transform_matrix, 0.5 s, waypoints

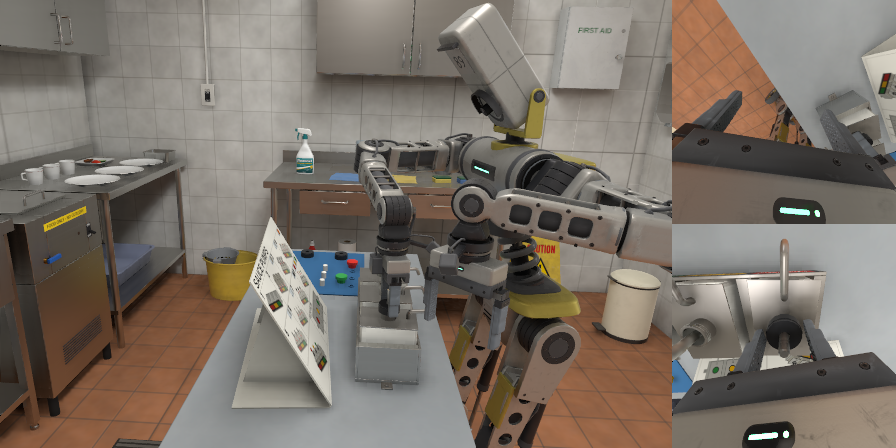R 355 131 151, 0 0 -100, 2 100 0, 53. L 310 380 233, 1 0 -100, 55 -84 0, 110. Base. Camera 629 1033 607, -16 -94 -29, -99 16 2
right matrix: -1.000 0.021 -0.001 0.355 0.021 1.000 0.004 0.131 0.001 0.004 -1.000 0.151; gripper: 0.053
left matrix: 0.837 0.547 0.006 0.310 0.547 -0.837 0.000 0.380 0.005 0.004 -1.000 0.233; gripper: 0.110
base: 0.000 0.000 0.000

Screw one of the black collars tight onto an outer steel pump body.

right matrix: -0.816 -0.578 -0.003 0.355 -0.578 0.816 0.003 0.131 0.001 0.004 -1.000 0.152; gripper: 0.040
left matrix: 0.837 0.547 0.006 0.309 0.547 -0.837 0.000 0.380 0.005 0.004 -1.000 0.233
